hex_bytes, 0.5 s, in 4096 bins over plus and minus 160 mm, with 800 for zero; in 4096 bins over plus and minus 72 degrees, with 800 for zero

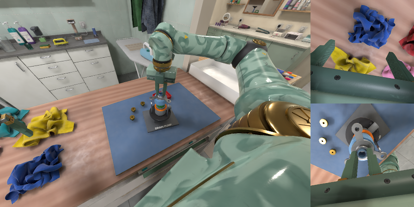R 26 305 367, 0 100 0, 97 0 -25, 20. L -461 309 128, 0 100 0, -77 0 -64, 110. Base. Head -40 46. Camera 515, 0 72 70, 100 0 0

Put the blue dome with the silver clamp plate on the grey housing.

7F6802930800800800FFD800800800800800800000800800800800800
